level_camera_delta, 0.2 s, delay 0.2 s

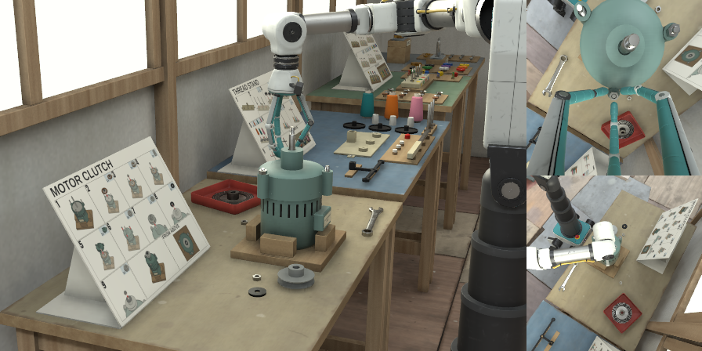R 55 478 1751, 0 100 0, -98 0 18, 27, tips 0 -20 199, 18 10 199, -17 10 199. Base. Camera 696, 0 29 96, 100 -1 0

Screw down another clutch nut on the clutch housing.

R500500500500504500491t500505500i496498500m504498500 B500500500
